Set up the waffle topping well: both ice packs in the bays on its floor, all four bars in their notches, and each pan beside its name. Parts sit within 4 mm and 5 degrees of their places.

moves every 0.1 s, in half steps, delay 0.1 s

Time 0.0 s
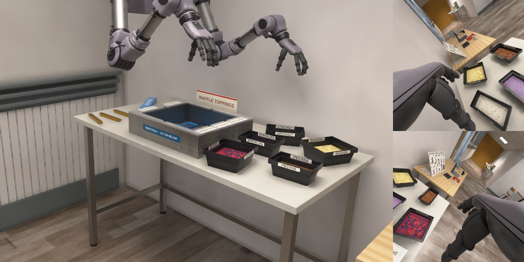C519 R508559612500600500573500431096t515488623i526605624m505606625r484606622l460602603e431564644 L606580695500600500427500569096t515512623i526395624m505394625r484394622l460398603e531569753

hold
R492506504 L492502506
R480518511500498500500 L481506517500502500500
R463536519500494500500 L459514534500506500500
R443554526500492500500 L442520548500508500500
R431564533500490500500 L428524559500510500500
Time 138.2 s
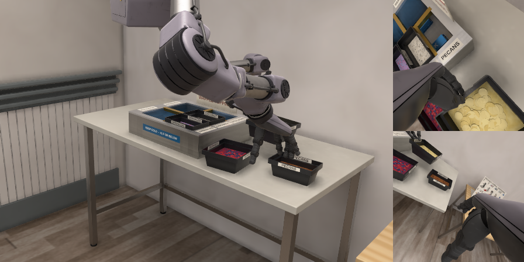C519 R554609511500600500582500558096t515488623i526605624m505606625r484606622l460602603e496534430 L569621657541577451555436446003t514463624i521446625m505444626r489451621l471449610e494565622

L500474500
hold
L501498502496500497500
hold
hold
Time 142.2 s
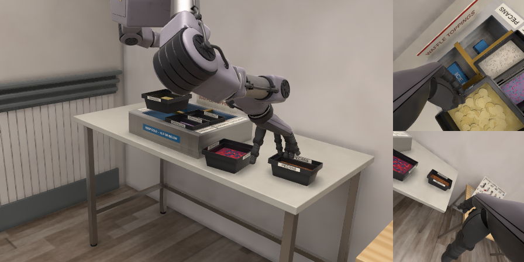C519 R554609511500600500582500558096t515488623i526605624m505606625r484606622l460602603e496534430 L485613716452575454448433447003t514464625i521447625m505444626r489451621l471449610e435542673

L497514504499502503500
hold
hold
hold
hold
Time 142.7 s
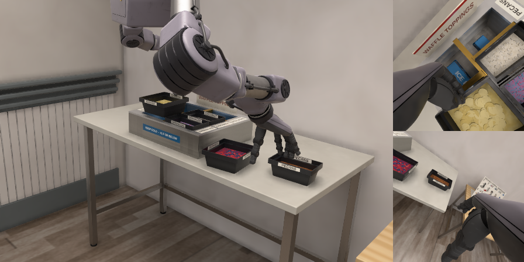C519 R554609511500600500582500558096t515488623i526605624m505606625r484606622l460602603e496534430 L483616717450575456446433448003t514464625i521447625m505444626r489450622l471449610e437544672

hold
hold
L498496501
hold
hold
hold
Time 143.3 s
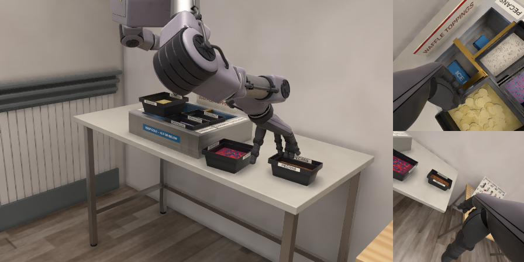C519 R554609511500600500582500558096t515488623i526605624m505606625r484606622l460602603e496534430 L483616717450574456446433448003t514464625i521447625m505444626r489450622l471449610e436544672

L499504503498500505500
L499514503497498508500
L502526499497498508500
L502534499
L502540499
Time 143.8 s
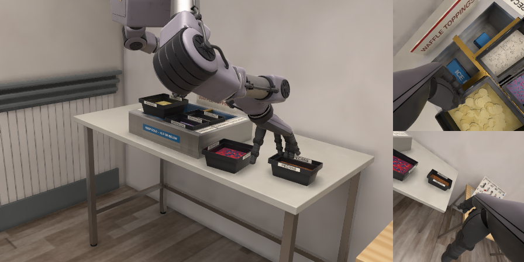C519 R554609511500600500582500558096t515488623i526605624m505606625r484606622l460602603e496534430 L483620717448573455449431448003t514464625i521447625m505444626r489450622l471449610e440547670

L500540500499500503500
L500532500
L500522500
L500516500
L501512502
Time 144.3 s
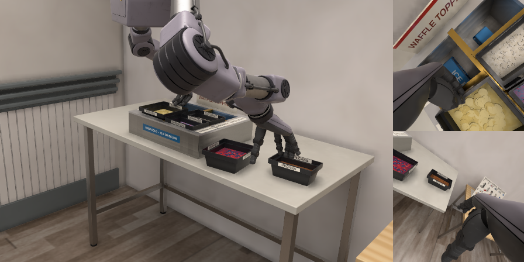C519 R554609511500600500582500558096t515488623i526605624m505606625r484606622l460602603e496534430 L483629717448572455450431448003t514464625i521447625m505444626r489450622l471449610e447552666

L501506502
hold
hold
L498496501500500500500t505473489i499514494m500508496
L498492501t502490497i500505498m500503499r500501500
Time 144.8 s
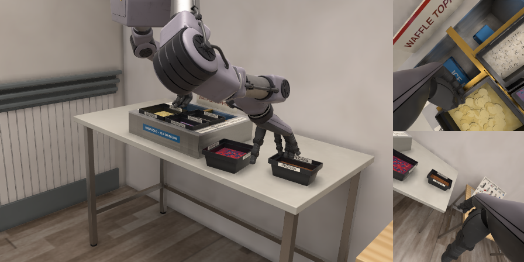C519 R554609511500600500582500558096t515488623i526605624m505606625r484606622l460602603e496534430 L483631717448572455449431448003t514464625i521447625m505444626r489450622l471449610e449553666

Lt500501500i500499500m500499500r500499500
Ll500499500
Li500498500m500497500r500498500l500498500
Lt500503500i500497500m500497500r500496500l499496500
Lt500504500i500495500m500496500r500495500l499496500
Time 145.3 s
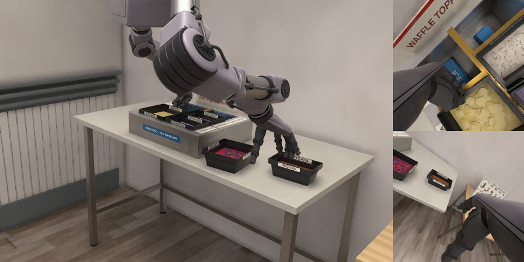C519 R554609511500600500582500558096t515488623i526605624m505606625r484606622l460602603e496534430 L483630717448573455449431448005t515464625i521446625m505443625r489449622l471448610e448553666

Li500495500r499492500l499496500
Lt500502500r499493500l499495500
L502502499t501500500i500498501l499495500
Lt500499500l499495500
Lt500499500r500499500
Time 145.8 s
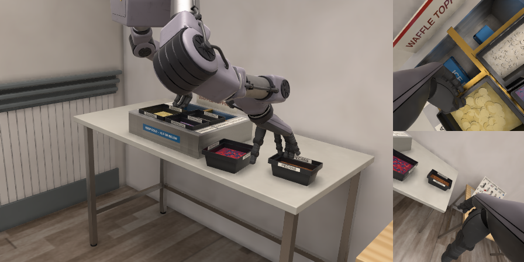C519 R554609511500600500582500558096t515488623i526605624m505606625r484606622l460602603e496534430 L483630717448572455449431448013t515468624i522440625m505440625r488440621l469441609e448553666

hold
hold
L500482500
L501462497
L509442491500498500500
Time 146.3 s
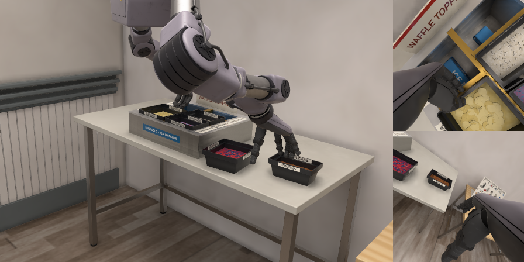C519 R554609511500600500582500558096t515488623i526605624m505606625r484606622l460602603e496534430 L483628717448573455449431448013t515467624i522440626m505439625r488439621l469438610e447552666

L521436475t500501500i500499500m500499500r500499500l500499500
L542448451499496498500t500504500i500495500m500496500r500496500l499496500
L560472430499494498500m500496500
L571492420499492498500
L572500419499492498500r500499500
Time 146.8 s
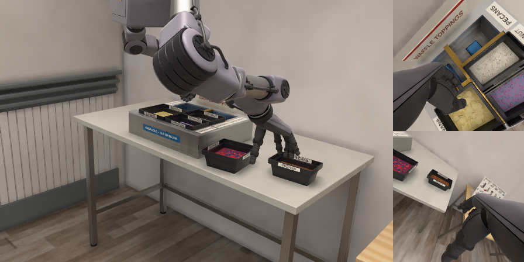C519 R554609511500600500582500558096t515488623i526605624m505606625r484606622l460602603e496534430 L493616705450573454450432446020t515470624i522435626m505436625r488436621l468434610e440550667

L572504419499494498500
L571506420499494498500
L571510420499494498500
L571512420499494498500
L571514420499494498500
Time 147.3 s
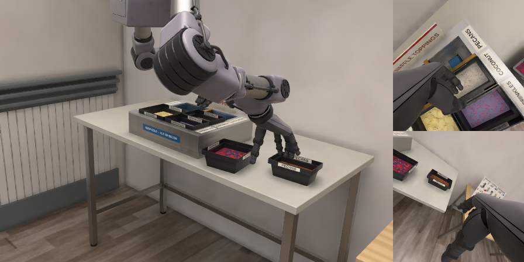C519 R554609511500600500582500558096t515488623i526605624m505606625r484606622l460602603e496534430 L512618684454574451453433443021t515471624i522435626m505435625r488435622l468434610e452563653

L569514421499494498500
L569516421499494498500
L569518421499494498500
L569520421499494498500
L568522423501494497500
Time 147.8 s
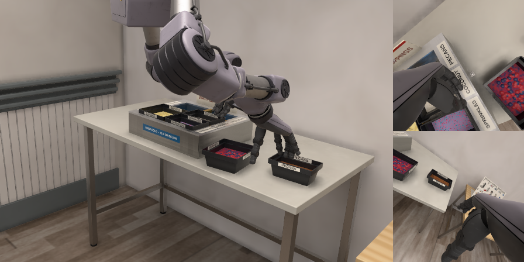C519 R554609511500600500582500558096t515488623i526605624m505606625r484606622l460602603e496534430 L531622663458575448455433441021t515471624i522435626m505435625r488435622l468434610e469571633

L570526422502494499500
L566530424502494499500
L560538430501494497500
L550544440501494497500
L532542463
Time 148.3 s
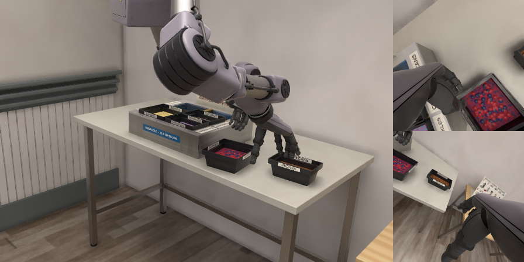C519 R554609511500600500582500558096t515488623i526605624m505606625r484606622l460602603e496534430 L549631644462575446457434438021t515471624i522435626m505435625r488435622l468434610e484570616

L517534482
L503520496
hold
hold
hold
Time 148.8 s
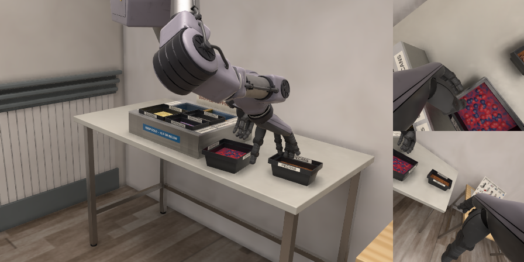C519 R554609511500600500582500558096t515488623i526605624m505606625r484606622l460602603e496534430 L552637640463576446458435437021t515471624i522435626m505435625r488435622l468434610e488569613

hold
L501500497500504500500
L503506492500506500500t500498500i500503500m500502500r500501500l501503500
L503524492t500495500i499506500m500505500r500505500l501506500
L501544497498502501500t500495500i499506500m500505500
L498546501t500495500i499507500m500506500r500505500l501506500
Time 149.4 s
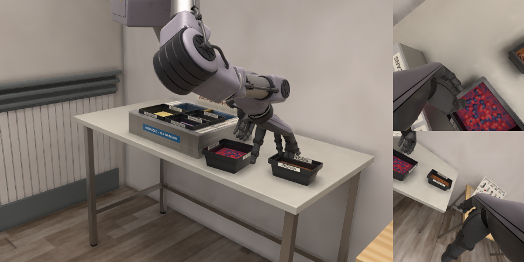C519 R554609511500600500582500558096t515488623i526605624m505606625r484606622l460602603e496534430 L552639639462576447456435438016t515469624i522438626m505438626r488437622l469437610e489569612

L501536502t500495500i499507500m500506500r500505500l501506500
L500522500501500497500t500495500i499507500m500506500r500505500l501506500
Lt500499499i500503499m500501499r500505500l501506500
Lt502484494i500506497m500502498r501507500l501505500
Lt504471488i499511495m500505497
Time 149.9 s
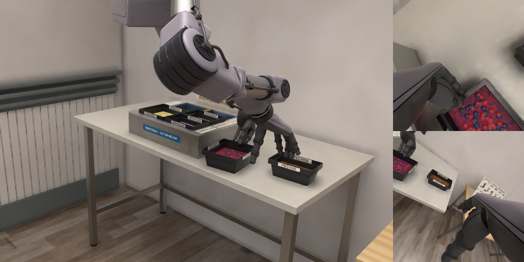C519 R554609511500600500582500558096t515488623i526605624m505606625r484606622l460602603e496534430 L553646639462576447455435439006t514467625i521447626m505446625r489445622l471446610e491568614

Lt505464482i499516492m500508496
Lt505465483i499515493
Lr500505498
Lt505467484
L496500497
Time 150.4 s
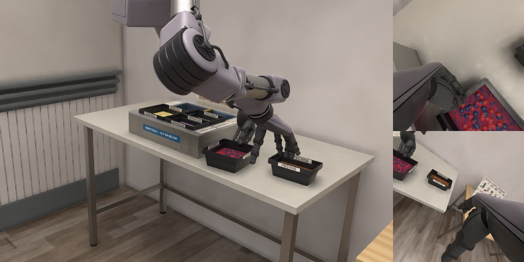C519 R554609511500600500582500558096t515488623i526605624m505606625r484606622l460602603e496534430 L552646639462576447455435439003t515464624i521447625m505445625r489449622l471449610e491568613

L496490497
L497478499
L502466499
L504460500
L503462501
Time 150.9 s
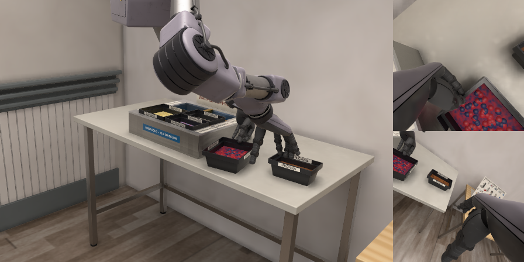C519 R554609511500600500582500558096t515488623i526605624m505606625r484606622l460602603e496534430 L552643639462576448455435438004t515465624i521446625m505444625r489451622l471449610e489569612

L501468502
L501480502m500510495r500501500
hold
hold
L501498502497500504500
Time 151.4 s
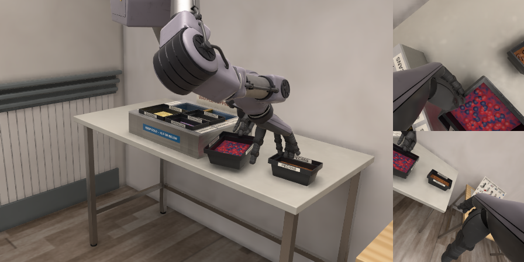C519 R554609511500600500582500558096t515488623i526605624m505606625r484606622l460602603e496534430 L552637639462577448455436438005t515465625i521446625m505444625r489452621l471449610e488569611

Lt505465483m500510496r500499500
L501498502496500502500
L500498500
Lr500503498
L500498500496500502500
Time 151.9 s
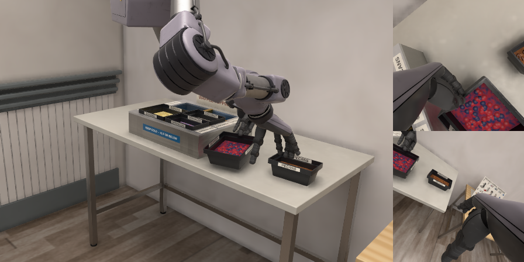C519 R554609511500600500582500558096t515488623i526605624m505606625r484606622l460602603e496534430 L552637639462576447455435439005t515465625i521446625m505444624r489451621l471449610e488569612

L503506501494500506500
L505516504489500510500r500500501
L506524508484500513500
L506528508482500514500
L504526507486500512500
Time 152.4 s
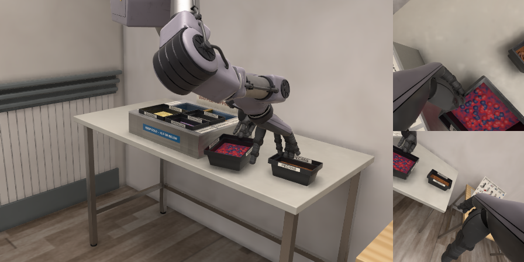C519 R554609511500600500582500558096t515488623i526605624m505606625r484606622l460602603e496534430 L552640639458570443459429443005t515464624i521445626m505444625r489453621l471449610e493567616

L501522502490500507500t503481490i498518492m500507497r500503499l500501500
L497522499497498504500i498519491r500500499l500498500
L500516500i498519492
L496514497502500499500t503488495i499511495m500501499r499494500l499496500
Lt502504501i500496500m500492501r499492500l498491500
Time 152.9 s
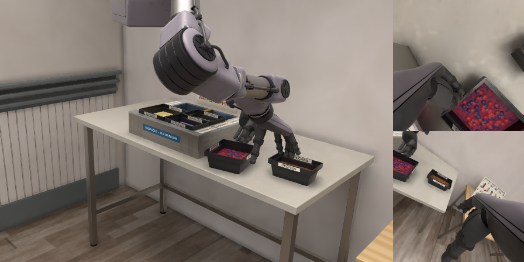C519 R555609511500600500582500558096t515488623i526605624m505606625r484606622l460602603e496534430 L553644640454563438464423448000t514454621i521448625m505449624r489454620l471448610e501562621

Lt501515503i501489501m500489501r499483502l498489500
Lt501516503i501490500l498493500
Lt500515502i501491500m500493501l499494500
Lt500511501
Lt500505500
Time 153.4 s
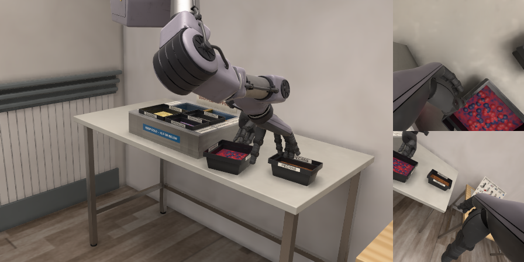C519 R554609511500600500582500558096t515488623i526605624m505606625r484606622l460602603e496534430 L553646640454563438464423448018t515471624i522438625m505438625r488436622l469437610e501562621

Lt500498500
hold
hold
L495498496501496497500t500498500
L492498489504490495500
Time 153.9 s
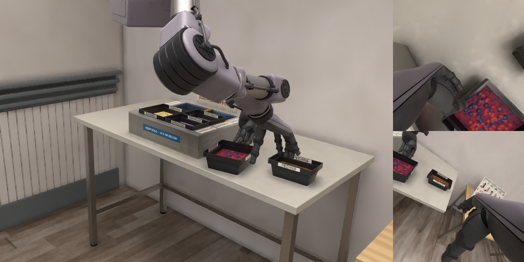C519 R554609511500600500582500558096t515488623i526605624m505606625r484606622l460602603e496534430 L553646640454564438463423448022t515472625i522435625m505436625r488435622l468434610e501562621

L487498484506488494500
L490498485506490494500
L496504493503494496500
L499510498
L500508500
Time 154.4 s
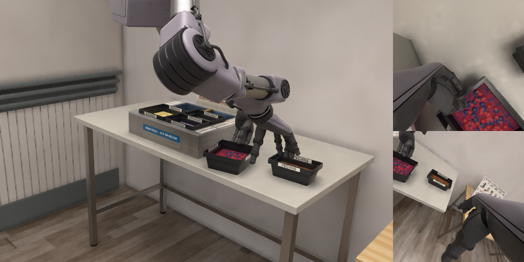C519 R554609511500600500582500558096t515488623i526605624m505606625r484606622l460602603e496534430 L551646637462568437465427442021t515471625i522435625m505436625r488435622l468434610e493567616

hold
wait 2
Lt500497500i500501500m500502500r500503500l501503500
Lt500494500i500504500m500505500r501506500l501506500
Ll501506500
Lt500495500i500504500m500505500r501506500l501506500
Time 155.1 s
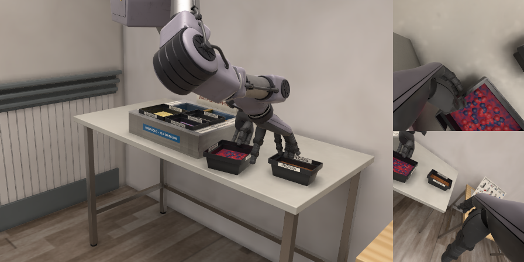C519 R554609511500600500582500558096t515488623i526605624m505606625r484606622l460602603e496534430 L551647637462568437465427442016t515468625i522437625m505438625r488438622l469437610e493567616

Lt500499500i500504500m500505500r501506500l501506500
Li500504500m500505500r501506499l501506500
Li500504500m500500499r500505499l501505499
Li500505500m500499499
Lt501485495i500505498m500505498r500501500l500501500
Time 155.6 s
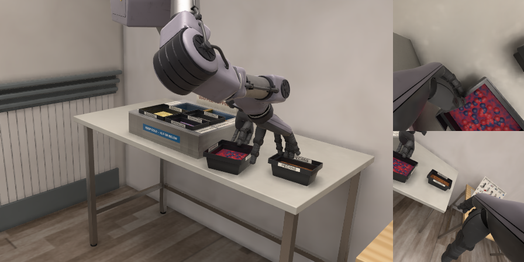C519 R554609511500600500582500558096t515488623i526605624m505606625r484606622l460602603e496534430 L551647637462568437465427442010t515467625i521442625m505443626r489447621l471447609e493567616

Lt503473489i499510495m500508497r500503499l500499500
Lt504464483i499515492m500510496r500504498
Li499513494r500505498
Lt505467484
hold
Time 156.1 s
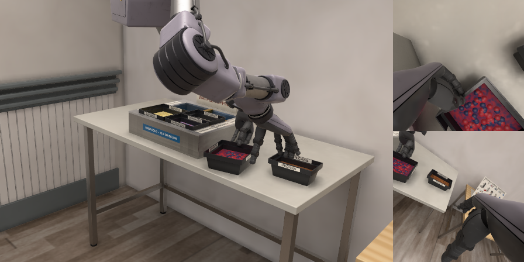C519 R554609511500600500582500558096t515488623i526605624m505606625r484606622l460602603e496534430 L551647637462568438464427442004t515464624i521446624m505445624r489448622l471447609e493567616

hold
L500490500r500506497
L500476500
L502466499
L503462501m500510495r500502499
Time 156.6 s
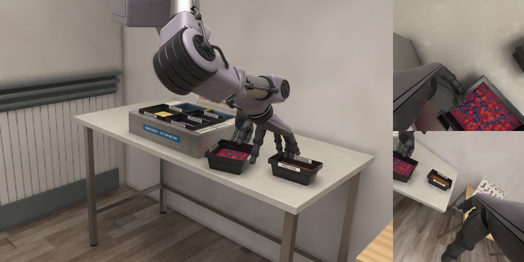C519 R554609511500600500582500558096t515488623i526605624m505606625r484606622l460602603e496534430 L551645637462569438464427441005t515464624i521444624m505444625r489449620l471447609e492568616

L501462502
L501468502
L501480502
Lt503467484r500499501
hold
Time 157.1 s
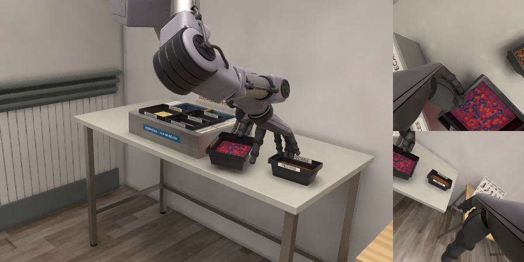C519 R554609511500600500582500558096t515488623i526605624m505606625r484606622l460602603e496534430 L551637637463569438464428441006t516465624i521444624m505444625r489451620l471447609e490569614

hold
hold
L501484502496500502500
L501466502
L501446506496502502500
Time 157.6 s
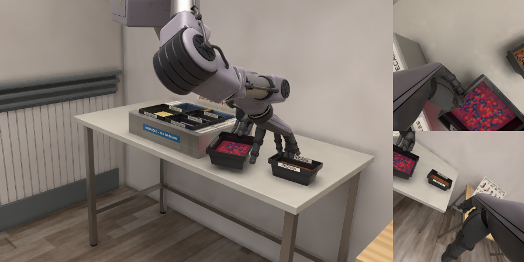C519 R554609511500600500582500558096t515488623i526605624m505606625r484606622l460602603e496534430 L551636637462569438464427441006t515465624i521444624m505444625r489450620l471447609e490569614

L501430511496506502500
L502416526496514502500
L503414539496522502500
L503426553496528502500
L501440563496532502500
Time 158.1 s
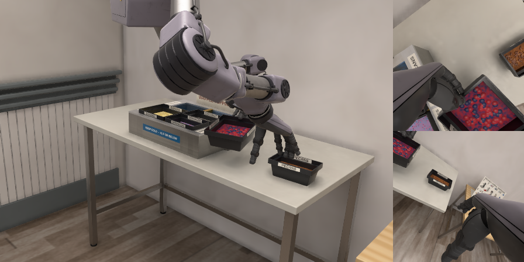C519 R554609511500600500582500558096t515488623i526605624m505606625r484606622l460602603e496534430 L551618642457568441459427445006t515465624i521444624m505444625r489450620l471447609e490568617

L501460565496534502500i499513495m500512494r500501500
L501474565498536501500
L501486563499534503500
L500490561499534503500
L498492560498534501500
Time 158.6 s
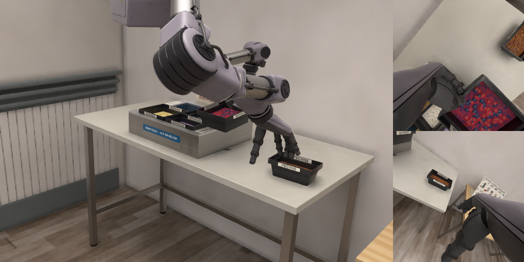C519 R554609511500600500582500558096t515488623i526605624m505606625r484606622l460602603e496534430 L550609659441568457445427460006t515465624i521444624m505444625r489450620l471447609e496563629

L495494559498534501500
L492496558499534503500
L490494555499534503500
L488494554498534501500
L486494550498534501500
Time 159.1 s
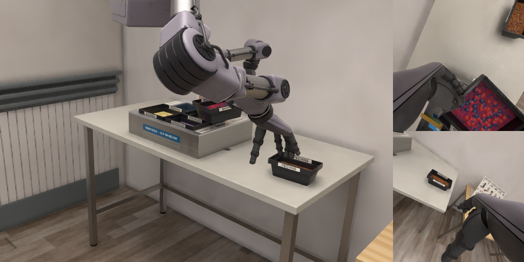C519 R554609511500600500582500558096t515488623i526605624m505606625r484606622l460602603e496534430 L548607675430568477435427479006t515465624i521444624m505444625r489450621l471447609e500558637

L481494551499534503500
L480494547499534503500
L476494544501534502500
L475494543501534502500
L471496540500534504500
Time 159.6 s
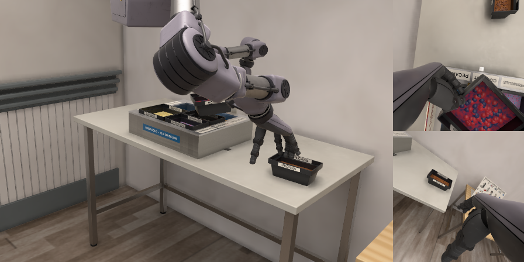C519 R554609511500600500582500558096t515488623i526605624m505606625r484606622l460602603e496534430 L543606688427568499432427501006t515465624i521444624m505444625r489450621l471447609e498556643

L469494539500534504500
L466494538501534502500
L464494535501534502500
L460494532500534504500
L458494531500534504500m500513493
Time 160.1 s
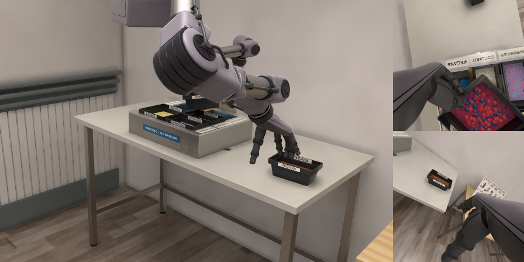C519 R554609511500600500582500558096t515488623i526605624m505606625r484606622l460602603e496534430 L534606699431568522435427521006t515465624i521444624m505444625r489450621l471447609e491558647

L457494530502534504500
L454496529502534504500
L454496529502534504500
L454498529500532504500
L454502529500530504500
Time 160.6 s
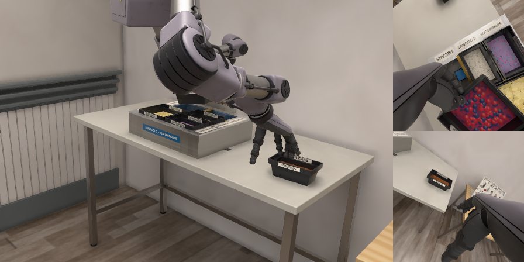C519 R554609511500600500582500558096t515488623i526605624m505606625r484606622l460602603e497534430 L523605707441568543446426540006t515465624i521444624m505444625r489450621l471447609e478561651

L458508527503530505500
L463514524506526506500
L471522518506518508500i499512496r500500501
L483532511508510511500
L493538504509502513500
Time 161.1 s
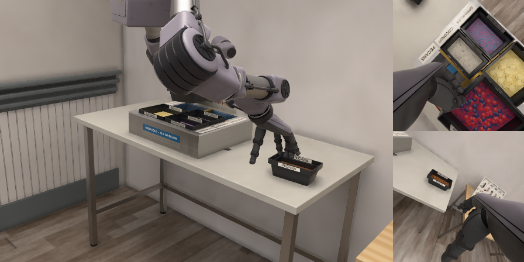C519 R554609511500600500582500558096t515488623i526605624m505606625r484606622l460602603e496534430 L513608714451565558459424551006t515465624i521444624m505444625r489450621l471447609e467562653

L502536499508498511500i499512495m500514492r500498501
L504528498507496510500
L503516501
hold
Lr500501500
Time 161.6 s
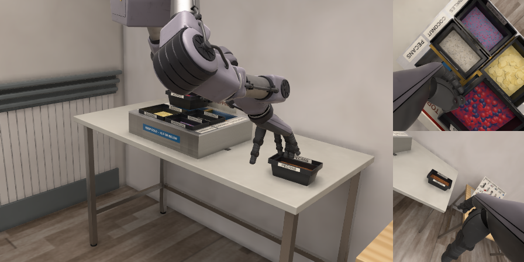C519 R554609511500600500582500558096t515488623i526605624m505606625r484606622l460602603e496534430 L512617715446558560465419547006t515465624i521445624m505444625r489449621l471447609e472564649

hold
hold
L498506501504500500500
L498516501508500498500
L497528499
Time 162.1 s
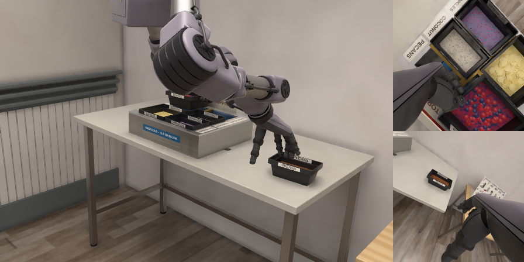C519 R554609511500600500582500558096t515488623i526605624m505606625r484606622l460602603e496534430 L512617715446558561465419546006t515465624i521445624m505444625r489449622l471447609e472564649

L499534498504500500500
L500536500502500499500
L499536503501500497500
L499530503
L500522500500500500500
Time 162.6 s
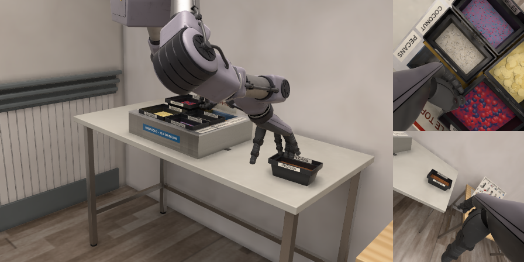C519 R554609511500600500582500558096t515488623i526605624m505606625r484606622l460602603e496534430 L511627715447559561462419545006t515465624i521445624m505444625r489449622l471447609e472565647

L502514499
L501510502
L500506500
Lt503466484i499510496r500500499
hold
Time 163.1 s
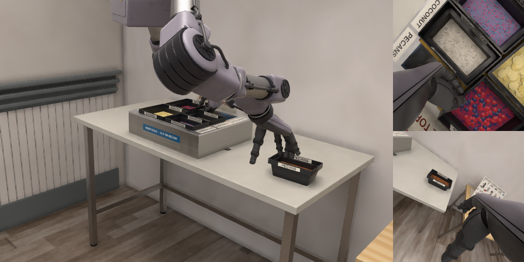C519 R554609511500600500582500558096t515488623i526605624m505606625r484606622l460602603e496534430 L512631715448560561462420546006t515465625i521445624m505444625r489449621l471447609e474564647

hold
L500498500500500500500t501482493i500505498m500507496r500501500
L502496499t501500500i500500501m500500501r500500501
Lt500501500i500499500m500499500r500499501l500499500
L502496499r500498500
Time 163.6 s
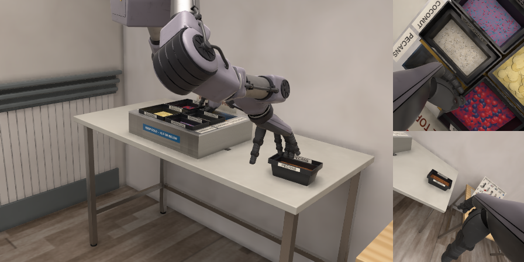C519 R554609511500600500582500558096t515488623i526605624m505606625r484606622l460602603e496534430 L512631715448561560461420546008t515466625i521444625m505443625r489450621l471447609e473564647

Lt500501500i500500499m500500499l500498500
Lm500500499r500498500
Lt500504500i500497500m500498499r500496500l499496500
Li500497500m500497499
L500498500m500498500r500496500l499496500
